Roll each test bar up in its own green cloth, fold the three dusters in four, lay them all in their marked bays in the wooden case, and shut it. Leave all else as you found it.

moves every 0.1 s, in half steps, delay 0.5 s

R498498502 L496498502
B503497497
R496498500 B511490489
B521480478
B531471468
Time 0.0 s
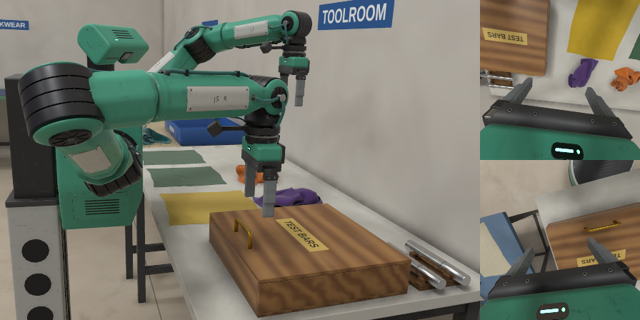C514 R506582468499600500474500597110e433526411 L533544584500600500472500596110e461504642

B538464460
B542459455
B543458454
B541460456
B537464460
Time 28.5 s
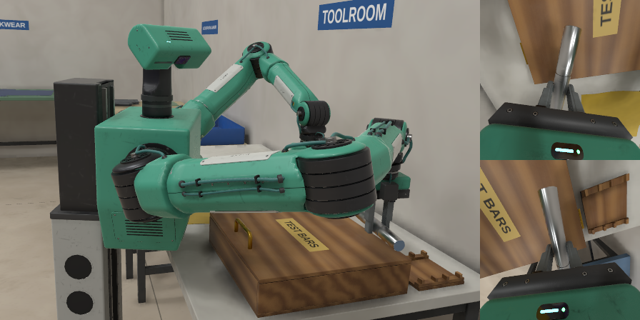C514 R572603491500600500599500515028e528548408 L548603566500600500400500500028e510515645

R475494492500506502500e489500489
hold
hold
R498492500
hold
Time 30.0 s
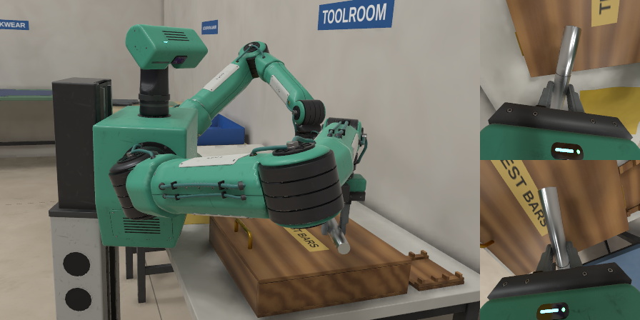C514 R548603487500600500600500501028e515548399 L544603572500600500400500499028e506515650

B474544511
B473547511
B471551511
B469554512
B467556513
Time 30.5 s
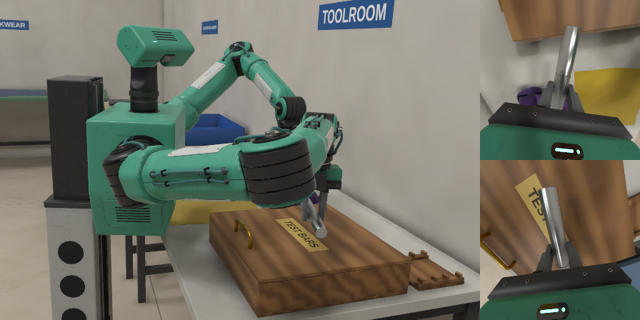C514 R539603508500600500600500504028e509548418 L533604592500600500400500496028e494515668

B466558514
B465560514
B464562515
B463563515
B462564515
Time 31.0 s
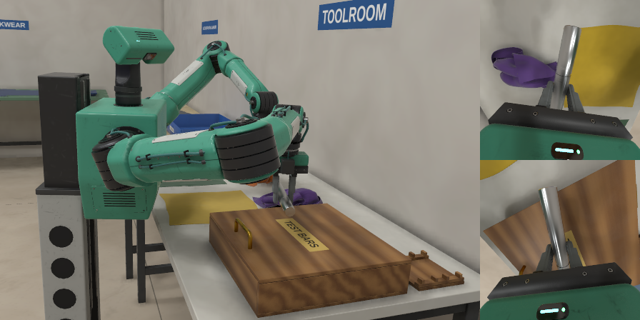C514 R524603539500600500600500508028e498548447 L514604623500600500400500492028e472515696

B462565515
B462565515
B462565515
B462565515
B463564515
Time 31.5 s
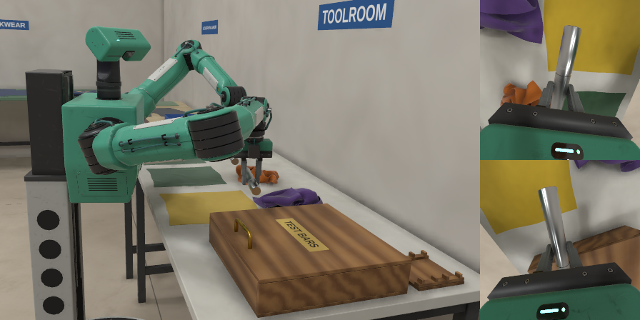C514 R503603577500600500599500514028e483548483 L489604660500600500401500487028e444515730

B463563515
B464562515
B464561514
B466559513
B467556513
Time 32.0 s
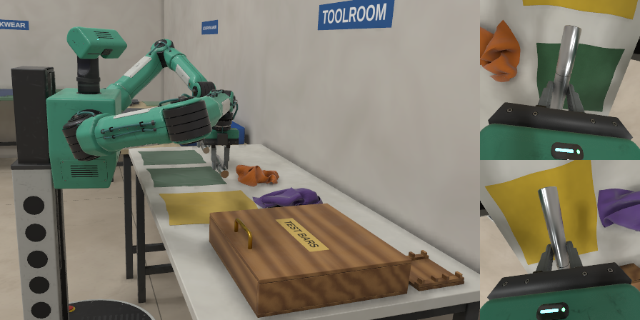C514 R479603616500600500598500519028e464548520 L460604698500600500402500481028e411515765

B469553513
B470551512
B472548511
B474545510
B476541510
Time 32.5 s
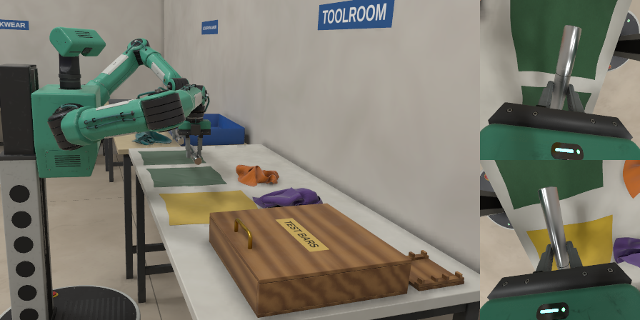C514 R454603651500600500597500524028e444548555 L431603732500600500403500476028e378515797

B478538509
B481534508
B484529507
B486525506
B488521505
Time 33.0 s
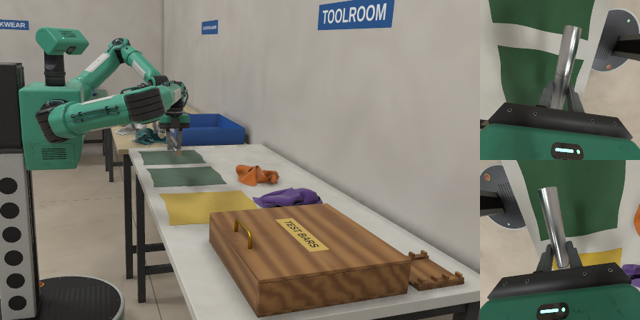C514 R433603677500600500596500529028e427548582 L407603757500600500404500472028e351515821

B490516503
B493512503
B496507502
hold
hold
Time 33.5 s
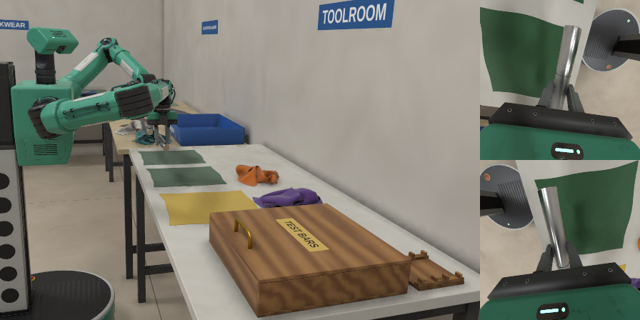C514 R420603694500600500595500531028e415548599 L391604773500600500405500469028e332515836

hold
hold
hold
hold
hold
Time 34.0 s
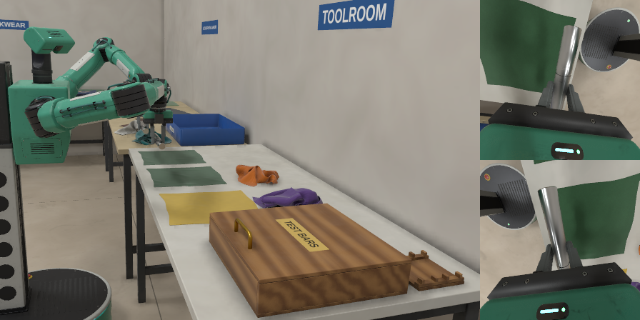C514 R416603698500600500595500532028e411548605 L387604777500600500405500469028e326515840

hold
R500506498 L502506500
R500520498 L508520499
R502532498500502500500 L514532499500502500500
R504538498 L516536499
R506544497500502500500 L516542499
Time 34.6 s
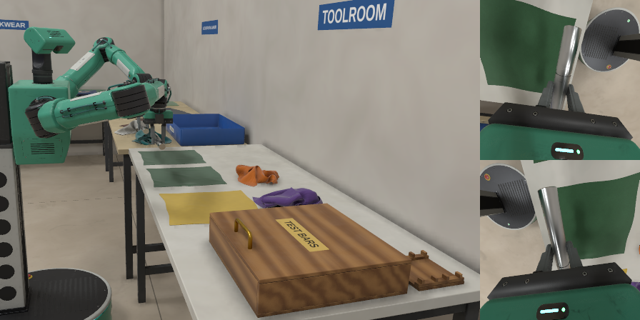C514 R416603698500600500595500532028e411548604 L387603777500600500405500469028e326515840

R504546496500502500500 L518544498500502500500e539546507
R504546496 L518546500e539550507
R504544498500502498500 L518544500500502498500
R504542498 L516540499
R504536496500502500500 L514534499
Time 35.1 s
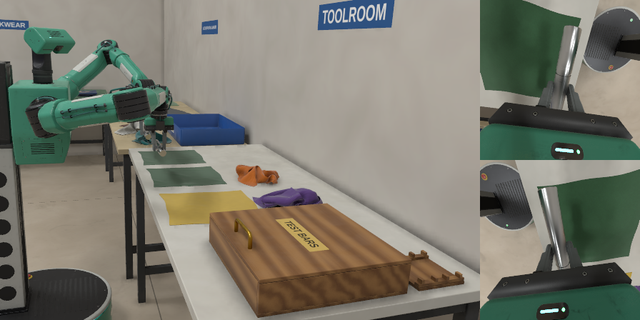C514 R418611697500600500595500531028e412552604 L390611777500600500405500469028e331519839

R502526498e504514504 L510526499500502500500
R500518498e502506504 L508518499
R498506500e502502504 L502506500
R498496500e502504504 L498498500
Re500496500
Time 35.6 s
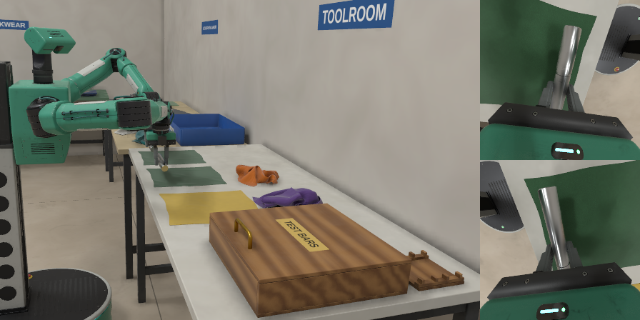C514 R419625696500600500596500529028e414558604 L396625777500600500404500471028e340528840

hold
hold
hold
hold
R496492502
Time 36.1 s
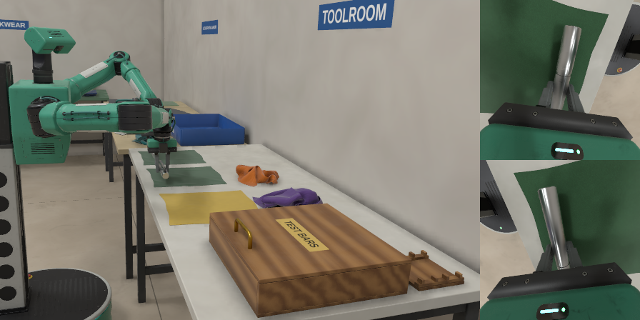C514 R420631696500600500596500529028e414561604 L398631776500600500404500472028e344531839

hold
R496492502
hold
hold
hold
R496496500 L498496498
